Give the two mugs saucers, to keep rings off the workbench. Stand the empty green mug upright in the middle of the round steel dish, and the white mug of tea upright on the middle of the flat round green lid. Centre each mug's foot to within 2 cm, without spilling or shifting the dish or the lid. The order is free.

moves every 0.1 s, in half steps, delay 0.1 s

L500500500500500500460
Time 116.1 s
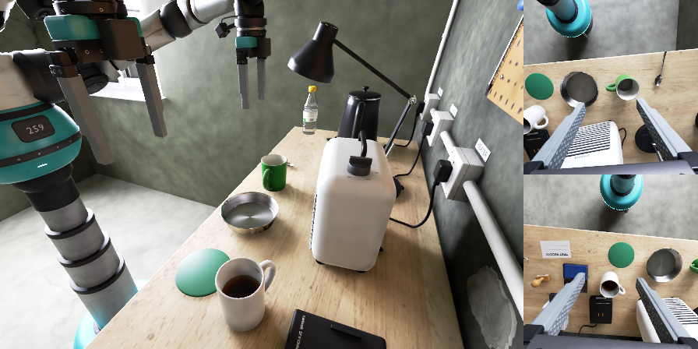C531 R457536324500600499541501591080e395488301 L494543406500600500541500591080e442494447

L504510505499500497460
L509524512497500496460
L517546523496500491465
L527566534493500484500
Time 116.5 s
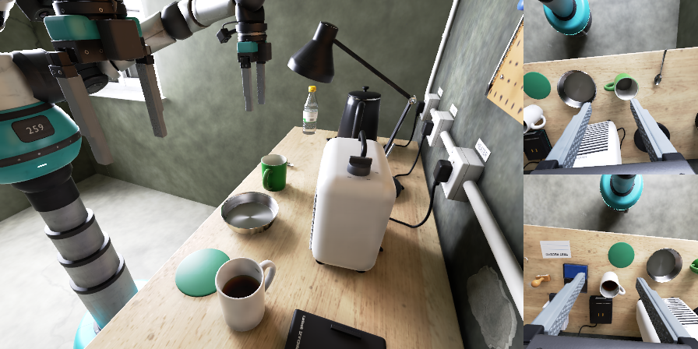C531 R457536324500600499541501591080e395488301 L495545407502600499541500591060e442495449

L532580541489500478500
L534584545488500473500
L535584543488500473500e474544559
L535580540489500478500
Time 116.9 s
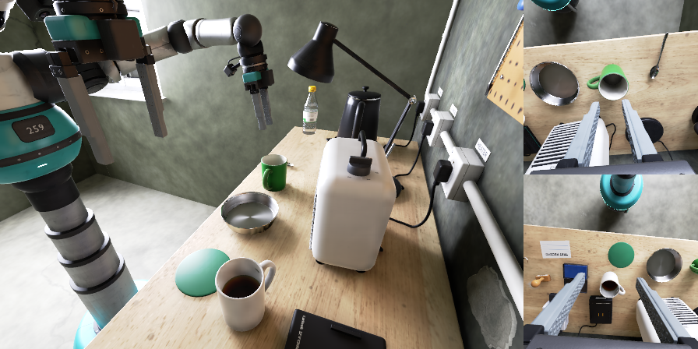C531 R457536324500600499541501591080e395488301 L503564417520598491541500591034e438505462

L529568535492500482500
L520548525495500488500
L510528515497500494500
hold
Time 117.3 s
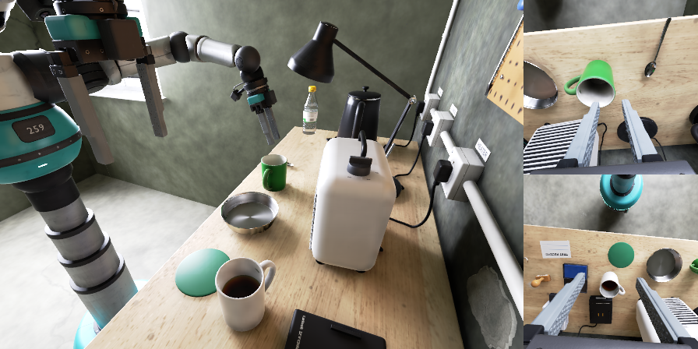C531 R457536324500600499541501591080e395488301 L508577423531594486541500591034e434512469

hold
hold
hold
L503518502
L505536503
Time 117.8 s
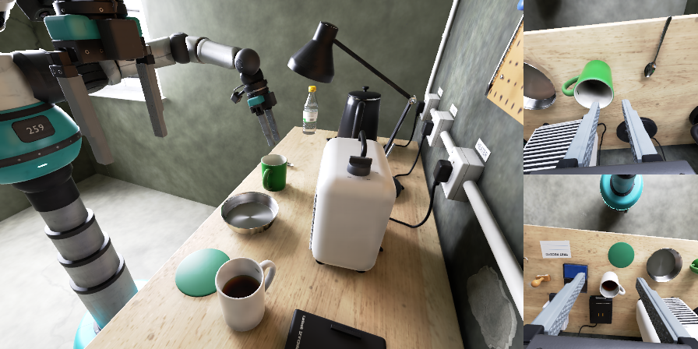C531 R457536324500600499541501591080e395488301 L508578424531594486541500591034e434513470

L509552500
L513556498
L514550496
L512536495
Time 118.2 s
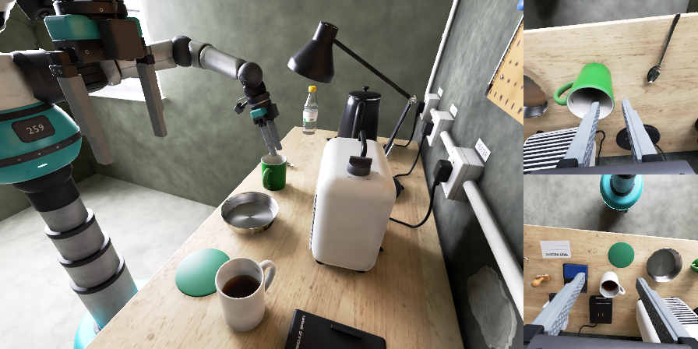C531 R457536324500600499541501591080e395488301 L510588424531594486541500591034e436516468

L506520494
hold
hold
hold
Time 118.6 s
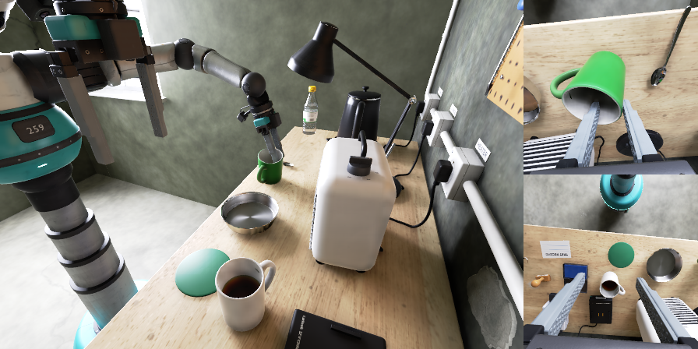C531 R457536324500600499541501591080e395488301 L512593423531594486541500591035e438517466

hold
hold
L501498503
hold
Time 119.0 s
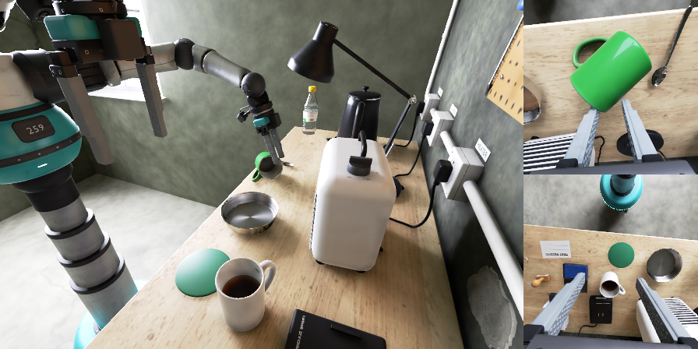C531 R457536324500600499541501591080e395488301 L512593423531594486541500591034e438517466

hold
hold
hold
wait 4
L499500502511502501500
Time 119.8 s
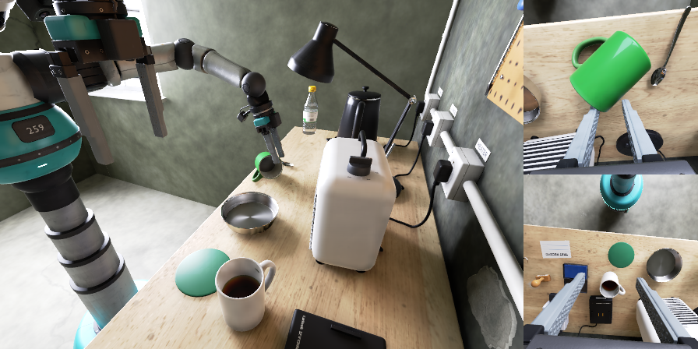C531 R457536324500600499541501591080e395488301 L512592423531594486541500591034e438517466

L500500504520506505500
L500500504527508506500
L500498504529510505500
L500498504529510505500
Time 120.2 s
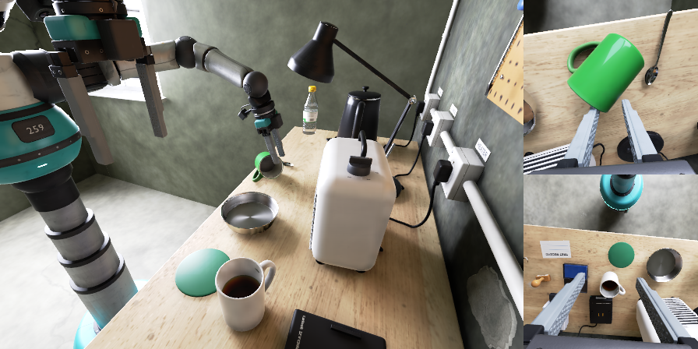C531 R457536324500600499541501591080e395488301 L512592424528596499545487588034e441516462

L500498504531510506500
L500498504533510507500
L501498503535510508500e522504453
L502498505536512506500
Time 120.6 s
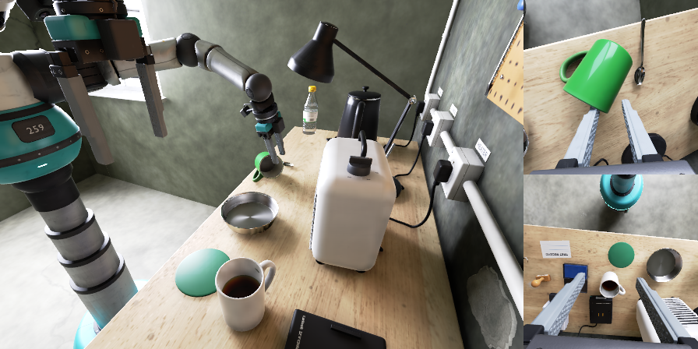C531 R457536324500600499541501591080e395488301 L512592425524595520553469579034e445514453

L502500505536512506500
L502500505536512506500
L501500503535512508500e517516450
L502498505533510507500
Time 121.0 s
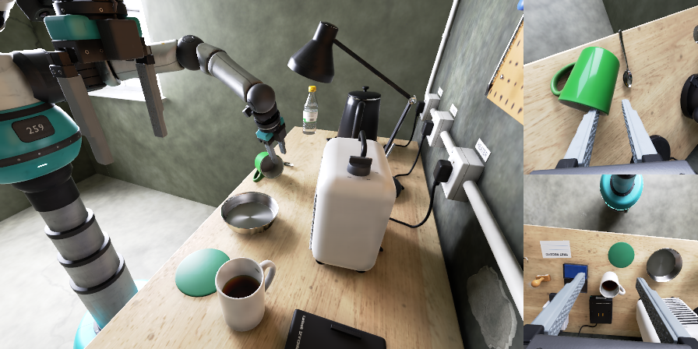C531 R457536324500600499541501591080e395488301 L512591426522587543562453563034e450515442

L502498505533510507500
L502498505531510506500
L503498504529510505500
L503498504525508505500e505524471
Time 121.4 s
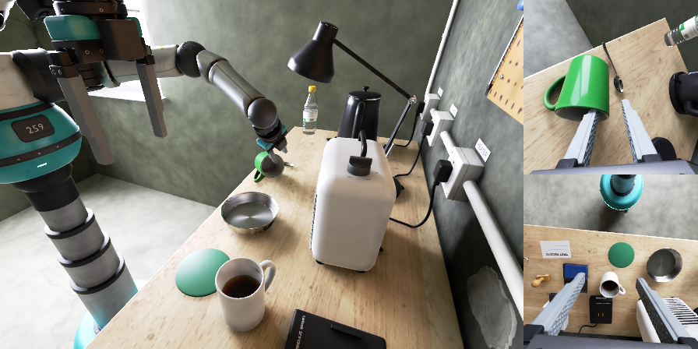C531 R457536324500600499541501591080e395488301 L512591427522577560568444548034e452518432

L501498503521506503500
L501500503512504502500
L500500500506502501500
hold
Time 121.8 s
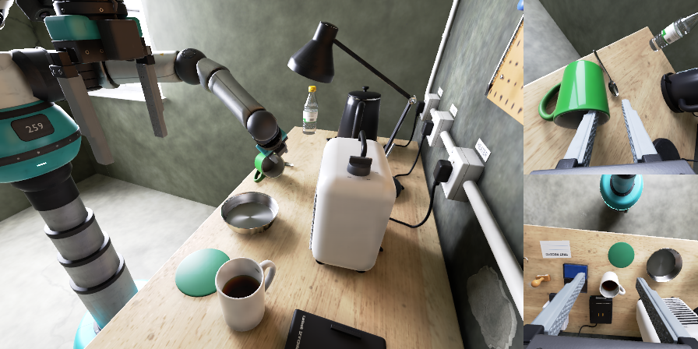C531 R457536324500600499541501591080e395487301 L513591428523568570572440535034e453522426

L500500500
L500500500498500499466
hold
hold
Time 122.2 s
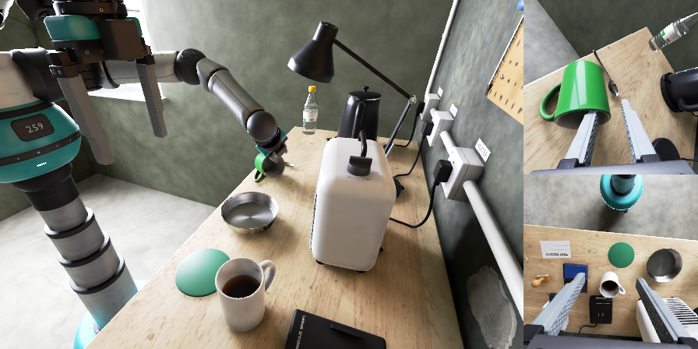C531 R457536324499600499541501591080e395487301 L513591427523567570571439535028e453522426

hold
hold
hold
L501498503
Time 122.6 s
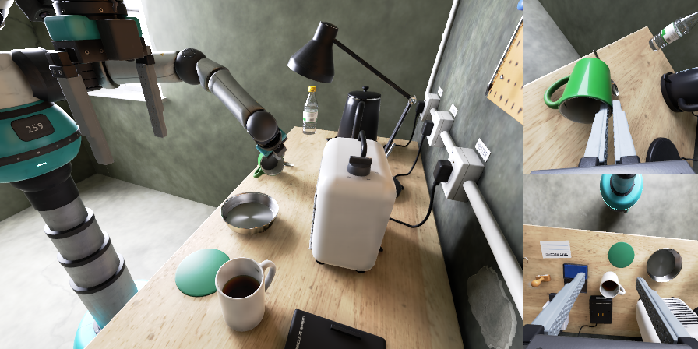C531 R457536324500600499541501591080e395487301 L513591427523568570571439535006e453522426

L500488500497500501500
L499476497494500499500
L500468496486500497500
L499464493481498496500
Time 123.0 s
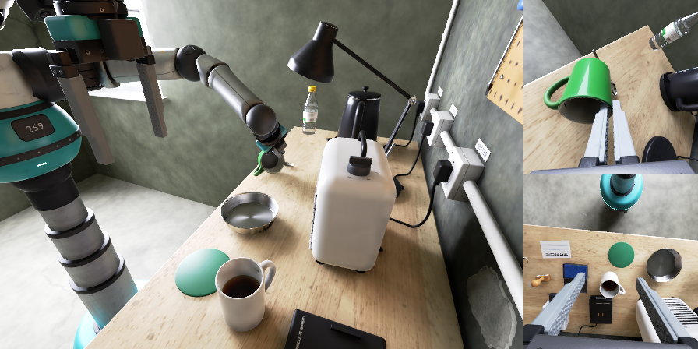C531 R457536324499600499541501591080e395487301 L513589427524569568571440537006e453520428

L496460486478498494500
L492460477474498492500
L489462471472498493500
L487462465470498492500
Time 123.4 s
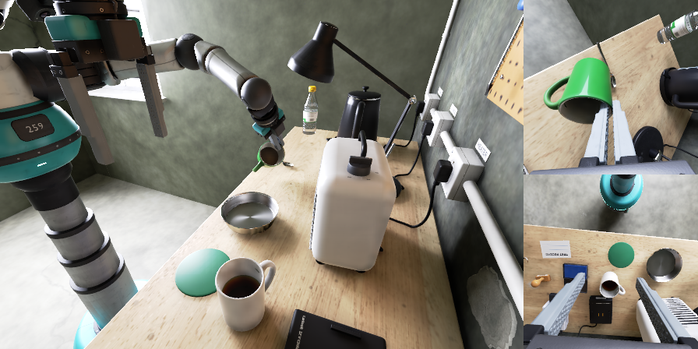C531 R457536324499600499541501591080e395487301 L512580423527580553567445550006e451514437

L485466457468498491500
L484472452465500492500
L481478448465500492500
L480484445465498492500
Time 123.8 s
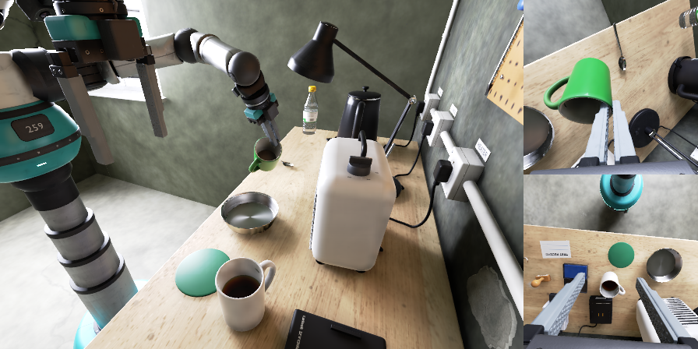C531 R457536324499600499541501591080e395487301 L509573414532589531563455563006e448511446

L480490443464498491500
L480496443464498491500
L480502443465498492500
L480504443465498492500
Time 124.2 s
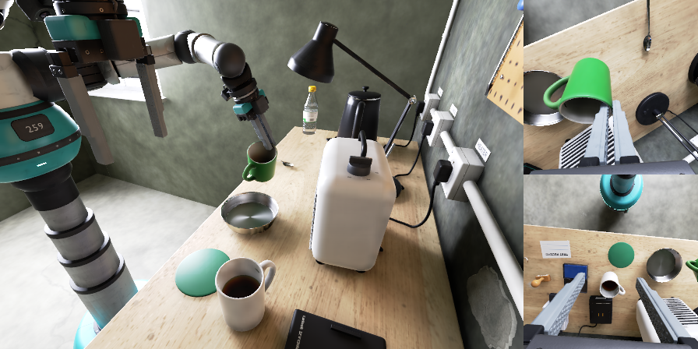C531 R457536324499600499541501591080e395487301 L505571403538592510560467573006e445512453

L480506445466498490500e489512524
L481508448468498491500e489508519
L484510452469500494500
L485510457472500493500
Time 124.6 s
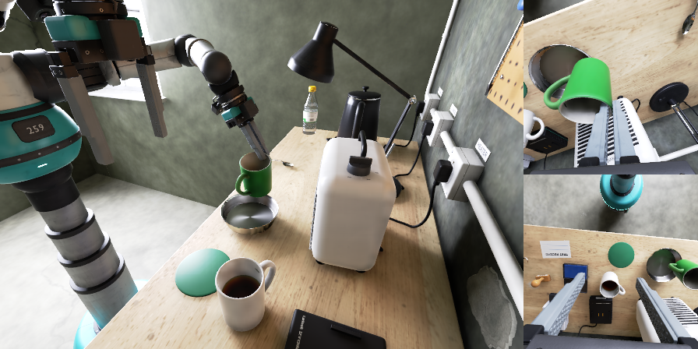C531 R457536324500600499541501591080e395488301 L501573391545589487557483580006e443514458

L486508464473498494500
L487508470477500496500
L493506480484500496500
L496504486490500497500
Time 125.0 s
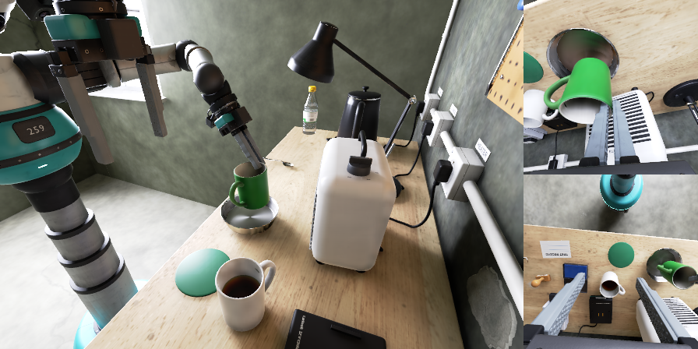C531 R457536324500600499541501591080e395488302 L497576382549582469556498583006e441518461

L497502494
L498498499497500501500
hold
L500498500
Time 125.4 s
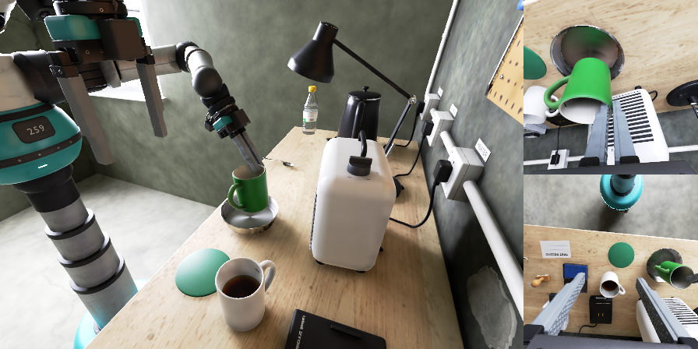C531 R457536324500600499541501591080e395488302 L497576381550580467556500583006e441519462

hold
L498498499498500499500
L500502500500500500500
L499512502501500503500
L497522501503500506500
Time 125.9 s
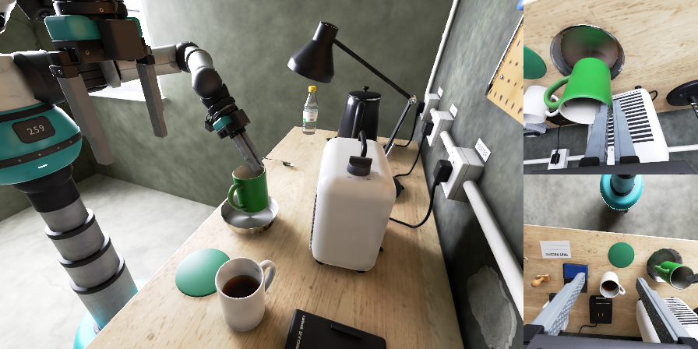C531 R457536324500600499541501591080e395488302 L497576381550580467556500583006e441519462

L496528503504500509500
L496528503504500509500
L496528500503500506500
L498526499503500504500
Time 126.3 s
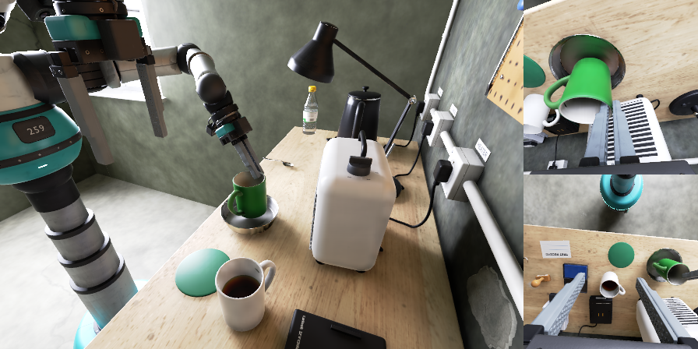C531 R457536324500600499541501591080e395488302 L497582381545584469556500583006e442520460

L500522500
L500512500
hold
hold
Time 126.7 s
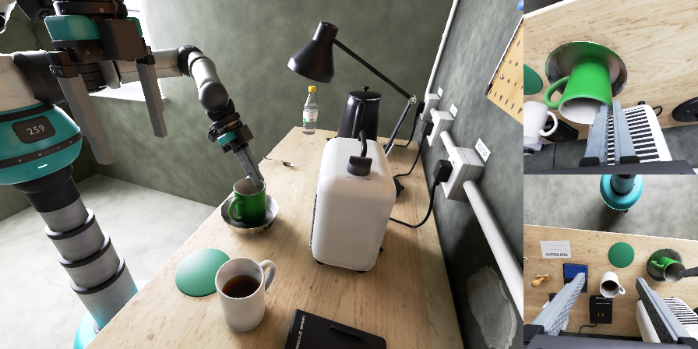C531 R457536324500600499541501591080e395488302 L497587381544585470556500583006e443522458

hold
R500500500500500500460 L498502499502500501528
R500500500500500500460
R500500500500500500460 L500502500500500500500
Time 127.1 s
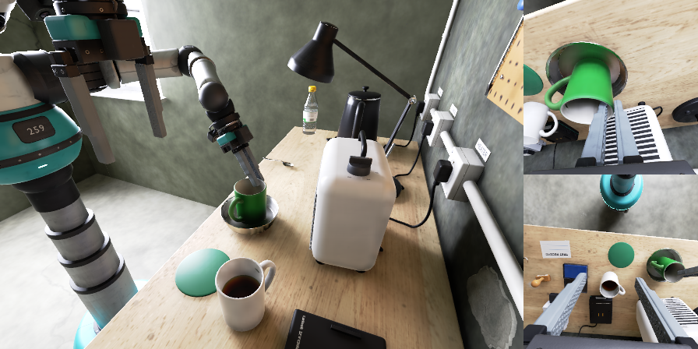C531 R457536324500600499541501591072e395488302 L496587381543585471556500583015e443522458

R500500500500500500466
hold
hold
hold
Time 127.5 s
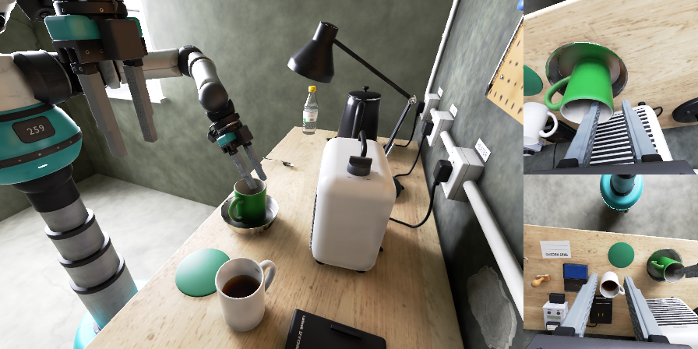C531 R457536324500600499541501591036e395488302 L496587381544585471556500583034e443522458

hold
R504508497 L496494503
R511522492499500497500 L492482507
R525540484498500492500 L481464513e488478516
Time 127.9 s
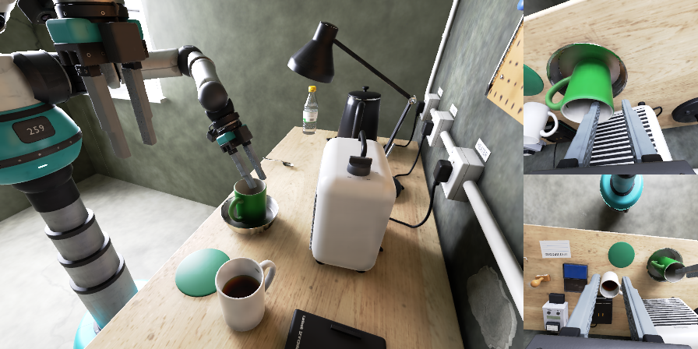C531 R457537324500600499541501591034e395488301 L496586381544585471556500583034e443522459

R537560475495500488500 L471446518e481478530
R544576470493500484500 L463434525e474482538
R550582468491500479500 L457430531e468478540
R551586467490500476500 L454432533e467484539
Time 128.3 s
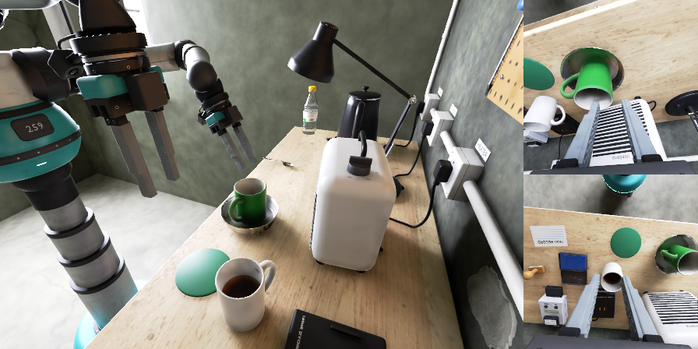C531 R466551319510599495541501591034e396493299 L489574386544585471556500583034e439518465

R552584465490500476500 L452438533
R552582465491500479500 L460448526
R548578467494500483500 L473466519
R540566474494500485500 L484480512
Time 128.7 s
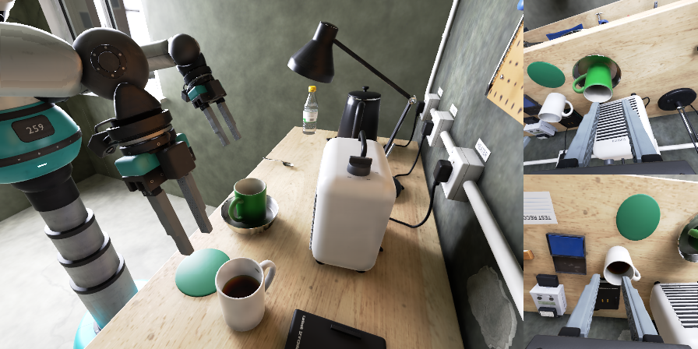C531 R477570311525596489541500591034e398503296 L480561392544585471556500583034e432515473

R527548481496500491500
R518528489497500494500
R507510495 L500500500
hold
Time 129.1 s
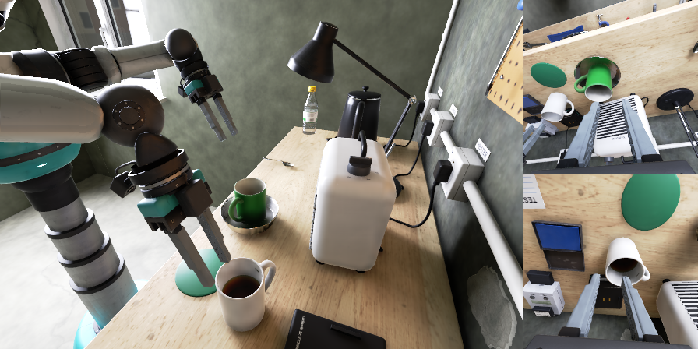C531 R482579307531594486540500592034e400509296 L478560393544585471556500583034e430515474

hold
hold
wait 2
L501500498
hold
